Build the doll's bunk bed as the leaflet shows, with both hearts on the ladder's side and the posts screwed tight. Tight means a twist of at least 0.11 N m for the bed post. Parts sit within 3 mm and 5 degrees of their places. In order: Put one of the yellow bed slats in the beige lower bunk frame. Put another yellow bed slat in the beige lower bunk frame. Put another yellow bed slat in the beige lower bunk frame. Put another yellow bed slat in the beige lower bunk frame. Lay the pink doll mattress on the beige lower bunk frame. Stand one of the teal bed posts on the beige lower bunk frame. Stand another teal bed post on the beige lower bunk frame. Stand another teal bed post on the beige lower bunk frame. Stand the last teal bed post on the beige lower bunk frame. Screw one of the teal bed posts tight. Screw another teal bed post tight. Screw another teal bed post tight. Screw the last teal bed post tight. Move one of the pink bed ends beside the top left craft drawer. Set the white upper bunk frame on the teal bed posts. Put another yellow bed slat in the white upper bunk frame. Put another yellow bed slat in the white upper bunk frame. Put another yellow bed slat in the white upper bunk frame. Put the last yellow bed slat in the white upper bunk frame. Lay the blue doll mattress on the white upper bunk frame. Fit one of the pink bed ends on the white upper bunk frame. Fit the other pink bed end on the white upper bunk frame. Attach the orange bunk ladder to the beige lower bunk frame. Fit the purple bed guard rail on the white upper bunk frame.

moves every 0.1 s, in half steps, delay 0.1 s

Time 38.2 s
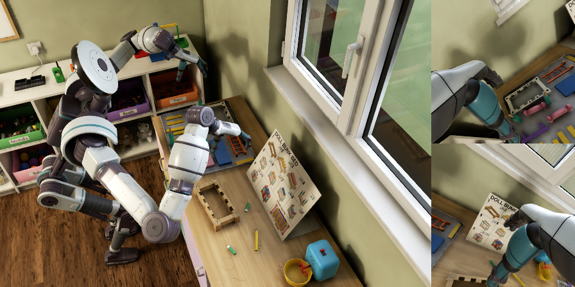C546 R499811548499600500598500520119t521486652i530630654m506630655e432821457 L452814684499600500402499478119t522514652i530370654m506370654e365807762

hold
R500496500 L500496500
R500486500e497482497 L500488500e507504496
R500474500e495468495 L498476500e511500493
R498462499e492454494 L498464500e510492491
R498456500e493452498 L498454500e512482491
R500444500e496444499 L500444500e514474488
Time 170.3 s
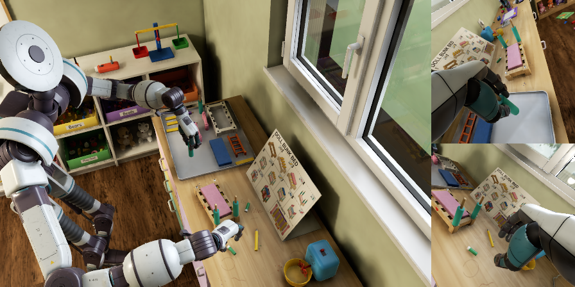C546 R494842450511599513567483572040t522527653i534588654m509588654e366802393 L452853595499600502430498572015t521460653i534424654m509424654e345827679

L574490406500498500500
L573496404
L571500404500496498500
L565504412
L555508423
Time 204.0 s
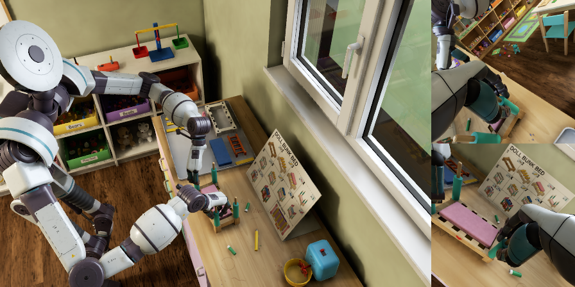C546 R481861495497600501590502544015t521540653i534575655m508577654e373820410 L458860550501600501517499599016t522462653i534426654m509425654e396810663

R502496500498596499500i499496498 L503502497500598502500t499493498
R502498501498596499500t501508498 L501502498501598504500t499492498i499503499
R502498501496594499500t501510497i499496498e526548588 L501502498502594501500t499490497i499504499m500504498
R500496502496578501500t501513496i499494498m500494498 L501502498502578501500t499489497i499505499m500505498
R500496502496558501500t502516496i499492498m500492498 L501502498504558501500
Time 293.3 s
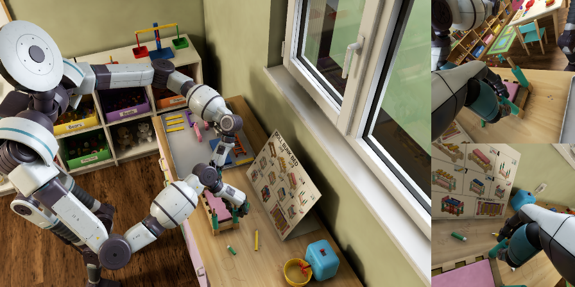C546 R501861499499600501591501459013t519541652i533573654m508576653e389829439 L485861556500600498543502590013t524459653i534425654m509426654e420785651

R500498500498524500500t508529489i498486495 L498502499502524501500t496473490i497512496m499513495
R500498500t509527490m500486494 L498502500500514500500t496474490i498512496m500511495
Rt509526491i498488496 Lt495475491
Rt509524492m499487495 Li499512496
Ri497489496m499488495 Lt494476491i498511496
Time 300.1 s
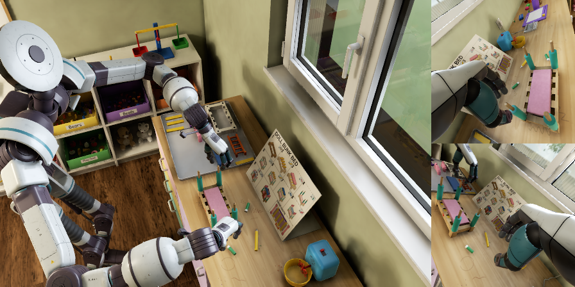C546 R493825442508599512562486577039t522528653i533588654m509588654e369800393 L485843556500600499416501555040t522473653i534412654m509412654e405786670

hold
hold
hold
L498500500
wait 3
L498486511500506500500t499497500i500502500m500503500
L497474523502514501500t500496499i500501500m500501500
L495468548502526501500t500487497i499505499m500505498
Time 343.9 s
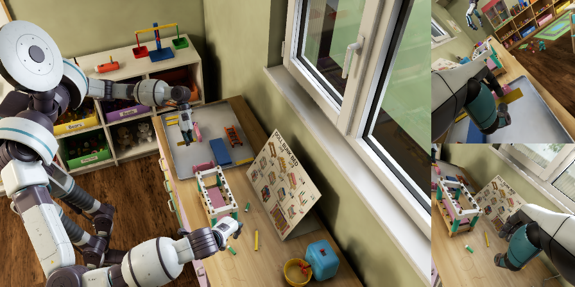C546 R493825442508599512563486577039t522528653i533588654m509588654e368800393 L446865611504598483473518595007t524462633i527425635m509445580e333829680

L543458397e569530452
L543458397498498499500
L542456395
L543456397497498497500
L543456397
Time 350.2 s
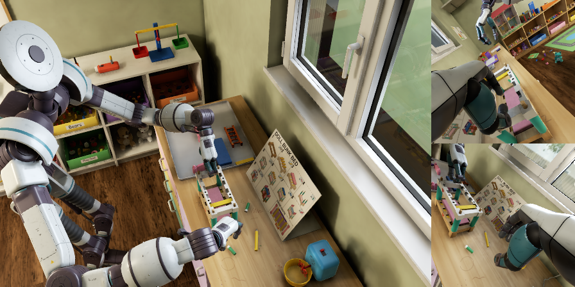C546 R493825442508599512563485577039t522528653i533588654m509588654e368801393 L474847548504597478472523593012t524465633i526419635m508445593e381840641

L460522608509502504500
L460524608509502504500
L460524608511502503500
L460524608511502503500
L460524608511502503500
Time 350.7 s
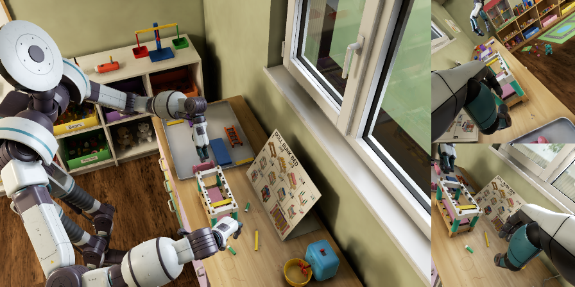C546 R493825442508599512563485577039t522528653i533588654m509588654e368800393 L464852575502599486473514595012t524465633i526419635m508445593e367836660

L460526606511502503500
L462524606511502503500
L462524606511502503500e443468555
L460524606511502503500
L458526607511502503500
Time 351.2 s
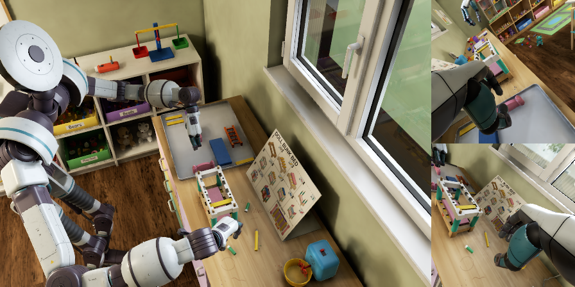C546 R493825442508599512563485577039t522528653i533588654m509588654e368800393 L454858602500600494474505597012t524465633i526419635m508445593e352827677

L460524606511502503500
L460526606511502503500
L460526606511502502500
L460526606511502502500
L458526607511500503500
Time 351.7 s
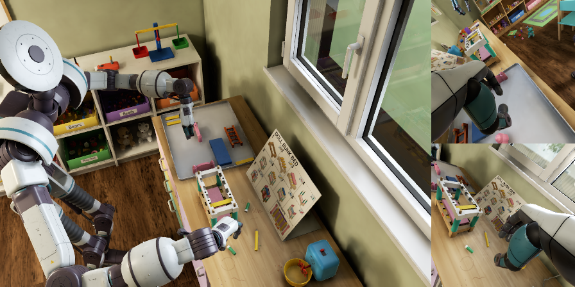C546 R493825442508599512563485577039t522528653i533588654m509588654e368800393 L444864629499600503476497597012t524465633i526419635m508445593e337816689

L458526607511500503500e449462529
L458528607511502503500
L460528605511502503500
L460528606511502503500
L460530606511502502500
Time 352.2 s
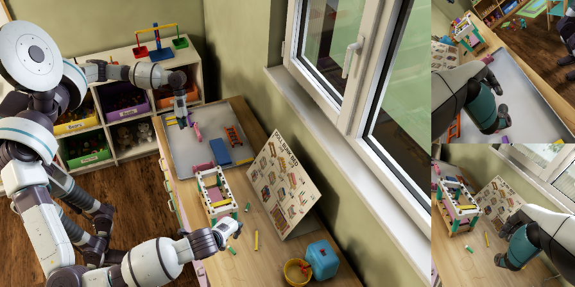C546 R493825442508599512563485577039t522528653i533588654m509588654e368801393 L433870656497599511477488597012t524465633i526419635m508445593e324807697

L458530607511502502500
L461528600511502502500
L465526593511502503500
L471522577509500504500
L480516554507500502500
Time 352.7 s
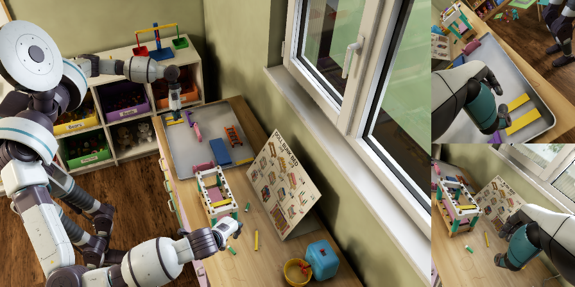C546 R492825442508599512563485577039t522528653i533588654m509588654e368800393 L423877681496598519479481596012t524465633i526419635m508445593e315801699

L489508530
L495504512
hold
L500500500502500500500
L502500500
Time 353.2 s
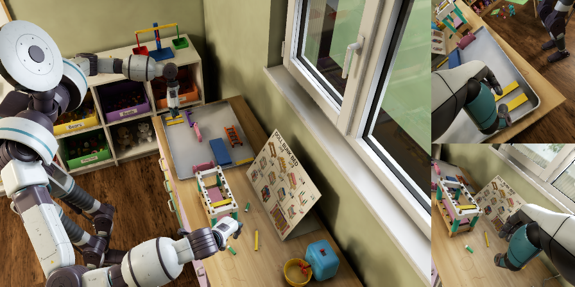C546 R493825442508599512563486577039t522528653i533588654m509588654e368800393 L420879689495598522480478595012t524465633i526419635m508445593e313800700

hold
Lt500502500i500498500
Lt500505500i500495500
L500502500t500509502i499492500
Lt500511502i499490501
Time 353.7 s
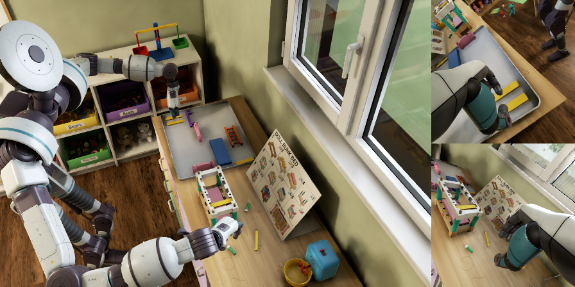C546 R493825442508599512563486577039t522528653i533588654m509588654e368800393 L421879689496597522480477595015t524466633i526417635m508445593e313800700

Lt496511506i497489506
Lt497507506
Lt498503503
L500502500t500501501
hold
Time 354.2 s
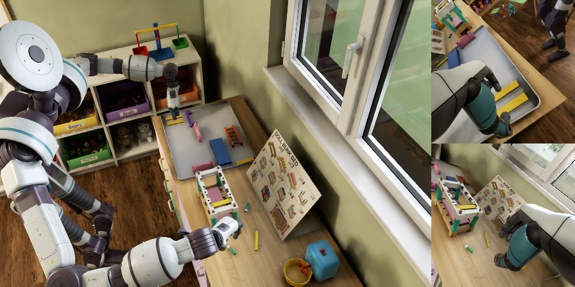C546 R493825442508599512563486577039t522528653i533588654m509588654e368800393 L421879689496597522480477595035t521480640i523403641m508445593e313800700

hold
L500502500t501500500
L500514500
L501526498
L501532498500502502500
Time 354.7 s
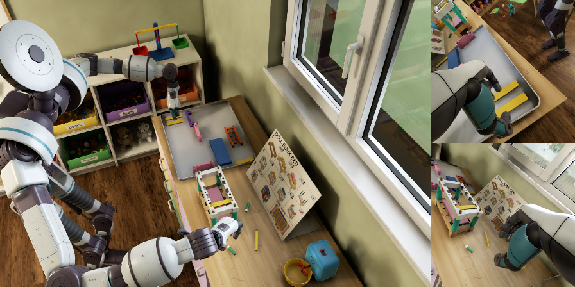C546 R493825442508599512563486577039t522528653i533588654m509588654e368800393 L421880689496597522480477595035t523480640i523403642m508445593e313800700

L502530500
L502520500
L501512498
L500506492
L502504483
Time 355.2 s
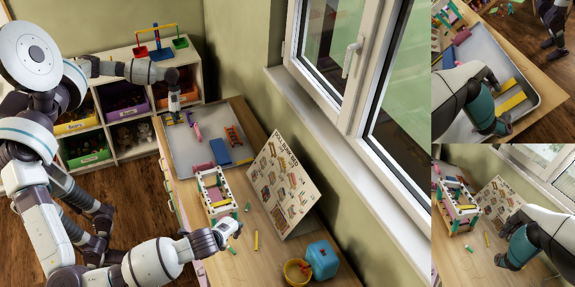C546 R493825442508599512563486577039t522528653i533588654m509588654e368800393 L421886689495597522481477595034t523480640i523405641m508445593e315802699

L504504472502500500500
L505502468i499497501
L503500468i499496501
L503498470500500500500i499495502
L504492472496498499500
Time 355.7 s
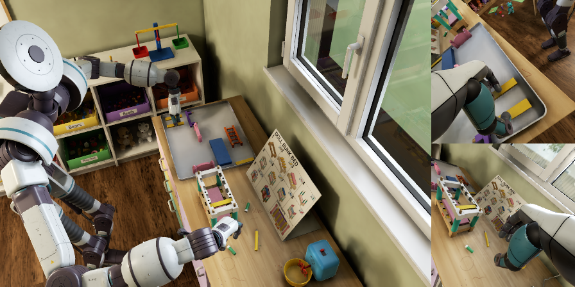C546 R493825442508599512563486577039t522528653i533588654m509588654e368800393 L422886683495597523481476595034t523480640i523406641m508445593e315803698

L505486476489498497500
L505486478476496494500
L505488478467494492500i500501499
L505498476459492491500i500502499
L506502476458492490500
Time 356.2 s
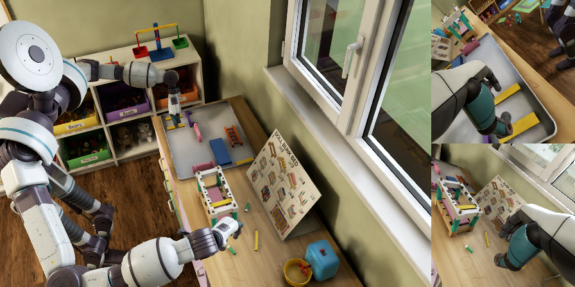C546 R493825442508599512563486577039t522528653i533588654m509588654e368800393 L423884676498600509477491597036t523480640i523402642m508445593e313808696

L505506480467494492500
L503506485478496495500
L502504493489498497500
hold
hold
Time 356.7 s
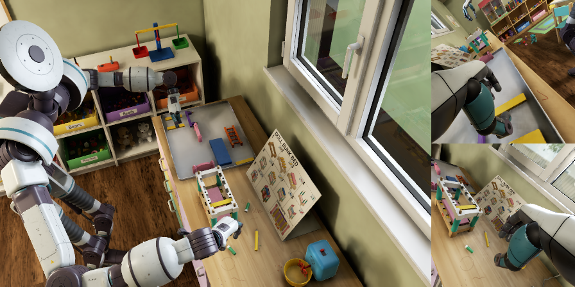C546 R493825442508599512563486577039t522528653i533588654m509588654e368800393 L424884671505599485473516595035t523480640i523403642m508445593e311817689

hold
Lt501497494i501504494
L500502500t501493493i502507493
Lt501491495i502509495
Lt501490498i502510498
Li501505500
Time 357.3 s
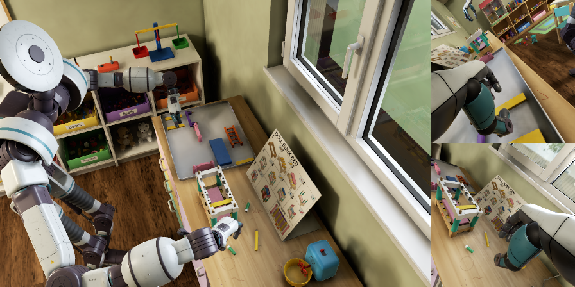C546 R493825442508599512563486577039t522528653i533588654m509588654e368800393 L424885671505599485473516595025t524474634i525410635m508445593e311817689

L500502500i500505500
Lt500505500i500503500
L500504498t500504499i501505499m500500498
L500512498498498500500t500501500i500501500m500501500
L500524498t500497500i500499500
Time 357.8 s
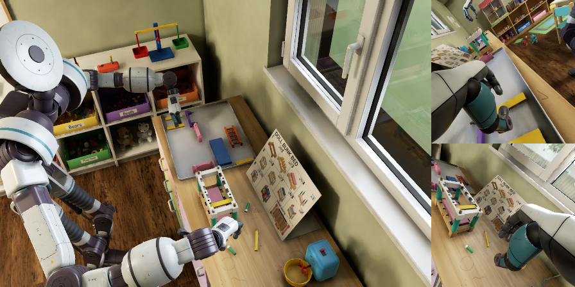C546 R493825442508599512563486577039t522528653i533588654m509588654e368800393 L424885671505599485473516595018t524471633i526418635m508445593e311817689

L498530500t500496500m500500501
L500528500500498500500t500499500i500501500
L500520500t500498499i500504499m500500497
L500512498t500500501i499500500m501500500
Lt500499500i500498500m500500501
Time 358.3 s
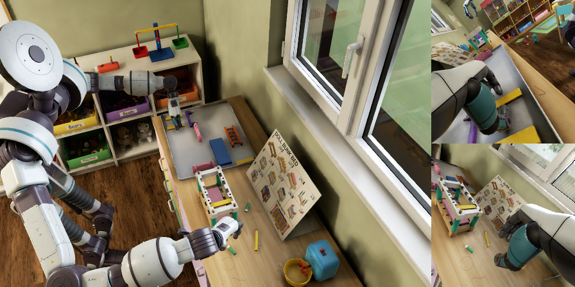C546 R493825442508599512563486577039t522528653i533588654m509588654e368800393 L424891671505599484471517594014t524467633i526419635m508446592e312820687

Lt500499501
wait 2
Lt500499501i500501501
Lt500496500i500504500
Lt500496500i500505500
Li501505500
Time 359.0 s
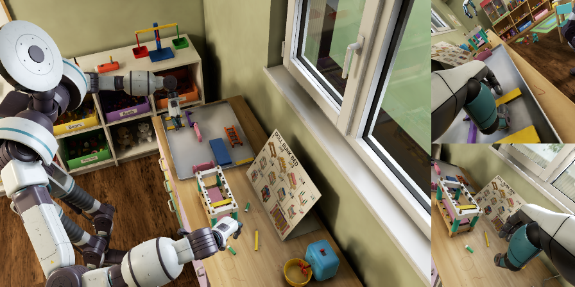C546 R492825442508599512563486577039t522528653i533588654m509588654e368800393 L424891671505599484471517594011t524464633i526419635m508446593e312820687

Li501505500
Li501505500
Lt500499501i500505500
Lt500501500i500501499m500500499
Lt500499499i500503498m500500497
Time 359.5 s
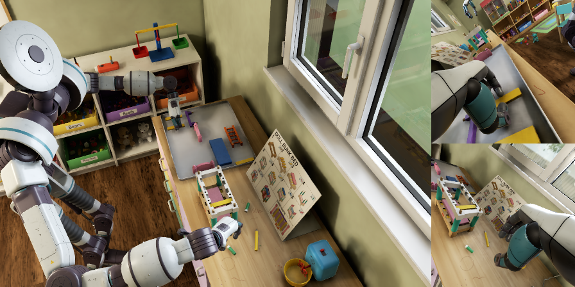C546 R492825442508599512563486577039t522528653i533588654m509588654e368800393 L424891671505599484471517594006t524462633i527425636m508446593e312820687

Lt501496498i501505497m500501496
L500500500i501505497m500500496
L500486498t501494498i501507497m500500496
L503470495m500500496
L509456479m500500496
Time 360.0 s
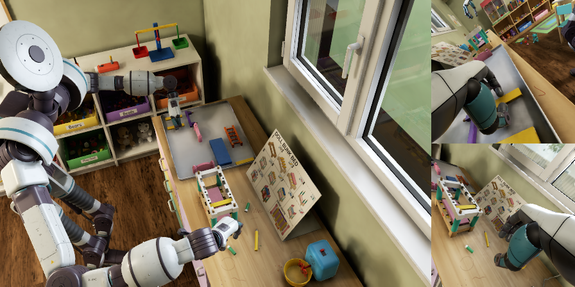C546 R493825442508599512563486577039t522528653i533588654m509588654e368801393 L424890670505599484471517594006t524462633i527425635m508446588e311820687

L515454461m500500496
L526454438502500501500
L534454420m501500496
L539456406
L540458402500500500500m500499497
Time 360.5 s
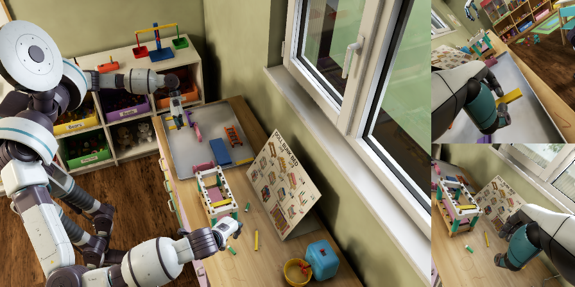C546 R493825442508599512563486577039t522528653i533588654m509588654e368800393 L430879657504599485471515595006t524462633i527425635m509446582e313818689

L541460399502500500500
L543458399
L541458399500498500500m500499499
L542460401500498502500
L542460401
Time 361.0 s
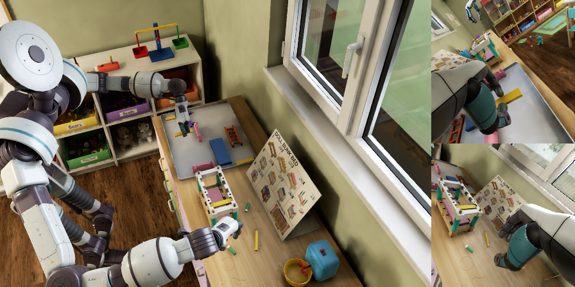C546 R493825442508599512563486577039t522528653i533588654m509588654e368800393 L440869632503599488470513595007t524462633i527425635m509444579e324820687

L543458399502500500500
L541460399
L541458399
L541460399500500500500
L541460399
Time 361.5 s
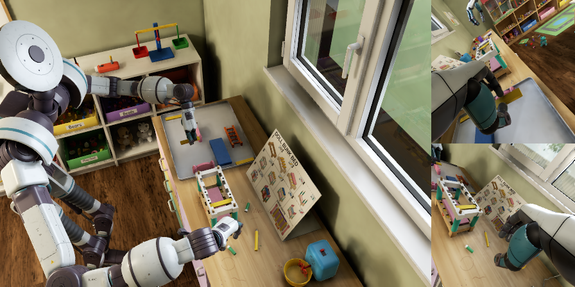C546 R493825442508599512563486577039t522528653i533588654m509588654e368800393 L450859607502599489470511595007t524462633i527425635m509444579e342825682

L541460399502500501500
L541460399
L541458399502500500500
L541460399502500500500e582520433
L541460399e583518428
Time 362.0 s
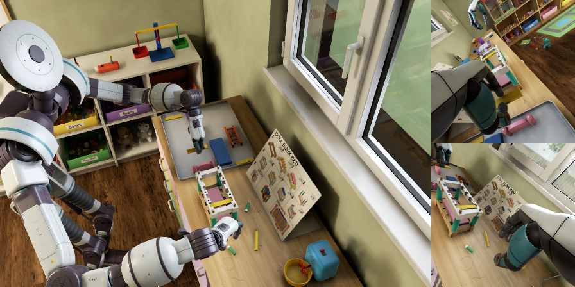C546 R493825442508599512563486577039t522528653i533588654m509588654e368800393 L461849583501600492470508595007t524462633i527425635m509444579e363830670

L541462399e583512426
L539466400502498500500e581506425
L539470398
L537486398502500501500
L535504405
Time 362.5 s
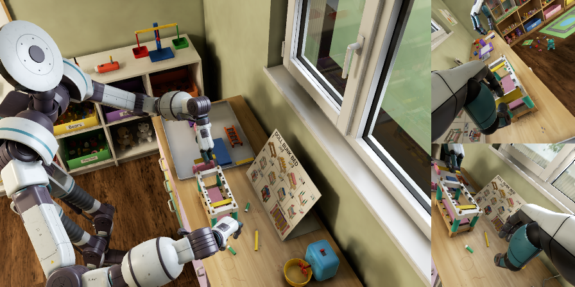C546 R493825442508599512563486577039t522528653i533588654m509588654e368800393 L471841558500600494469506595007t524462633i527425635m509444579e384832651

L529522423502500500500
L521534443
L511534469500498498500
L505526486
L501514498
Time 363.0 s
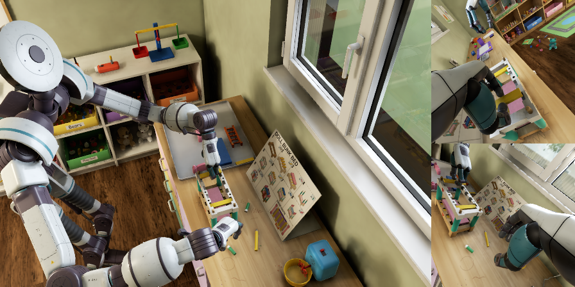C546 R493825442508599512563486577039t522528653i533588654m509588654e368801393 L477847542500600495469504595007t524462633i527425635m509444579e393834637

hold
hold
hold
L500506500505500503500
L502512500510502508500
L503516497515502511500
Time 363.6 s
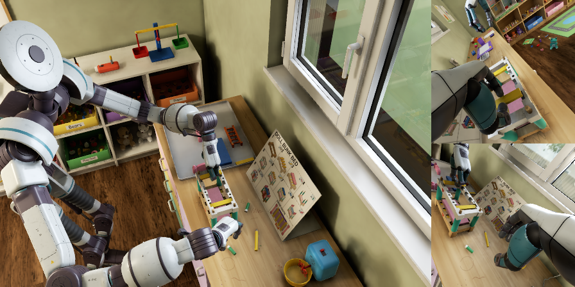C546 R493825442508599512563486577039t522528653i533588654m509588654e368801393 L477849542500600496469504595007t524462633i527425635m509444579e392834637

L503518495519500510500
L501520496520500507500
L499518496520500507500
L500512498515500504500
L500508498511500503500
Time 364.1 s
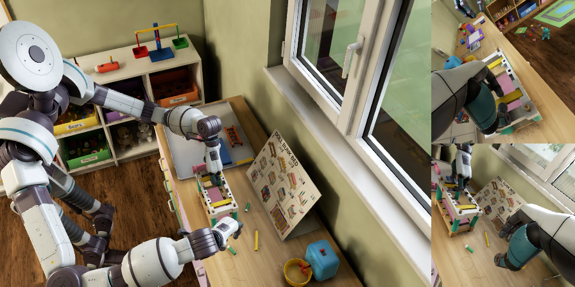C546 R493825442508599512563486577039t522528653i533588654m509588654e368801393 L477854542492599511469487594007t524462633i527425635m509444579e399831633

L500504500
hold
hold
Lt500495498i501505498
Lt500498499i500502499
Lt500501500i500499500
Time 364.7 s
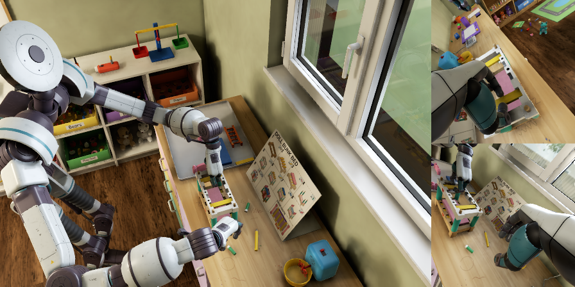C546 R493825442508599512563486577039t522528653i533588654m509588654e368801393 L477854542490598516470482594007t525462633i527425635m509444579e401830631

hold
Lt500502500i500499500
Li500498500
Lt500505501i499496500
Lt500505501
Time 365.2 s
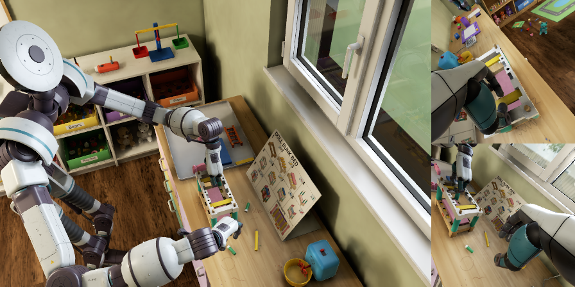C546 R493825442508599512563486577039t522528653i533588654m509588654e368801393 L477854542490598516470482594008t525463632i527424635m509444579e401830631

Lt500505501
Lt500504501
L500500502t500504501
L501488504
L504472507500496500500
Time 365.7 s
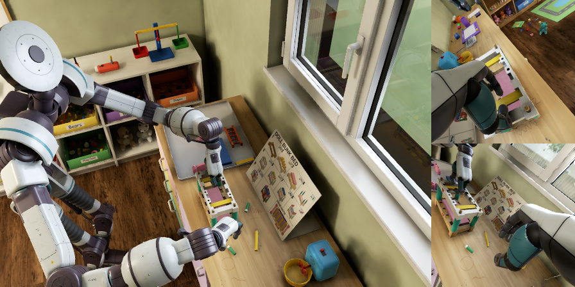C546 R493825442508599512563486577039t522528653i533588654m509588654e368801393 L477854542490598516470482594014t525467632i526420636m509444579e401830631

L513456519500486500500t500500501i500499500m500501502
L521450536502474500500t500497500m500501507
L534454556502460500500t500496500m500502509
L544464572502448500500m500501509
L549484583504440499500t500498500m500500507
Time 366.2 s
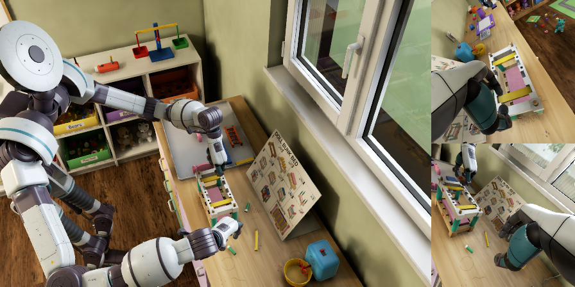C546 R493825442508599512563485577039t522528653i533588654m509588654e368801393 L482844551487598514451481585013t524466633i526419636m509446587e402827635

L550504587504438499500
L549526585504436499500
L550542587504436499500m500500501
L550554587504436499500m500500501
L550556587504436499500
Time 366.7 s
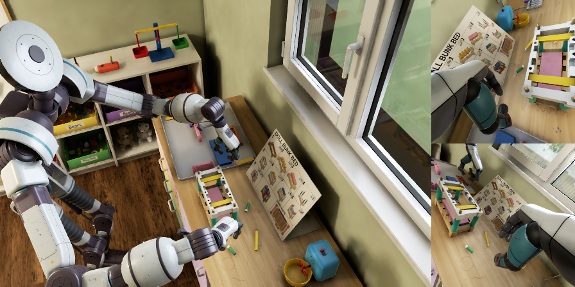C546 R493825442508599512563486577039t522528653i533588654m509588654e368801393 L494848572480598508414479546012t525465633i526419636m509446592e397827642

L549558585504438499500
L547560583504440499500
L543572574504446499500
L536582563504454501500
L526588547504464501500
